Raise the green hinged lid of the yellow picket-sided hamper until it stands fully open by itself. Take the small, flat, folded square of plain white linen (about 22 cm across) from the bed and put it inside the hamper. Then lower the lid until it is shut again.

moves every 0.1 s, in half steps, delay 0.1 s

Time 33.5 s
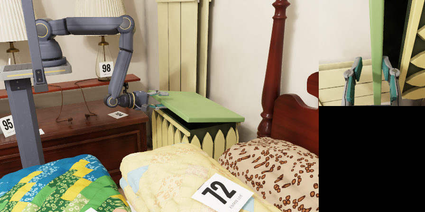C519 R503599539592511538490599496041e468523539

R485534494505498491500e492546457
R494528497503498494500e492536469
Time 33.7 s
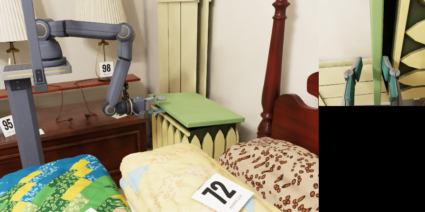C519 R501603538592506539494600497041e467529533

R498524500501500496500e493528477
R498522500501500496500e493528479
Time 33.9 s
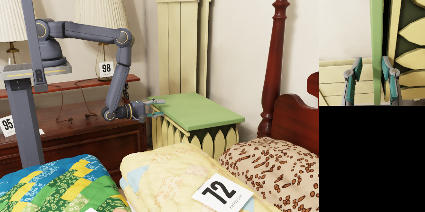C519 R501606538592504539496600498041e467532531

R498522500503500494500e491530479
R498522500503500494500e491530479
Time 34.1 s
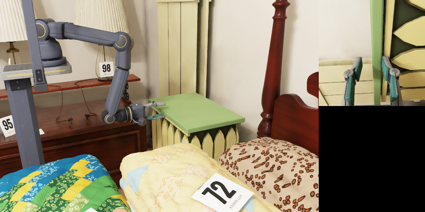C519 R501608538592501539499600499041e466536528

R500516500e494518487
hold
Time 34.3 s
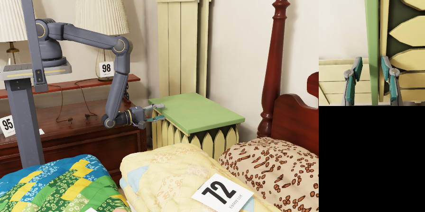C519 R501610538592500539500600500041e465538527

hold
R500500500
